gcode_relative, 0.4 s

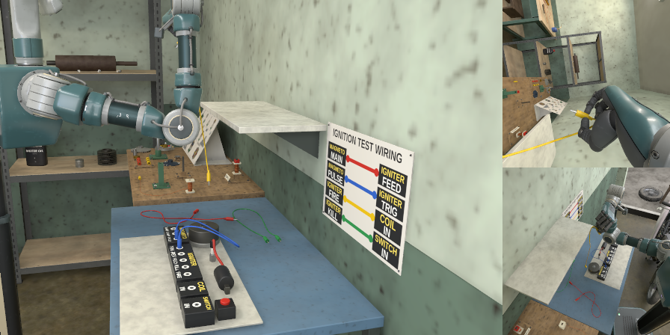R 466 -135 607, 65 45 -61, -26 89 38, 1, tips 18 35 106, 20 57 108, 6 45 63, -10 43 56, -22 42 51. Base. Camera -232 -1448 584, 57 78 -25, 81 -59 2

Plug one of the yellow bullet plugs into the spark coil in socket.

G91 G1 X0.0 Y0.0 Z0.0 A0.0 B0.0 C0.0 S0.0
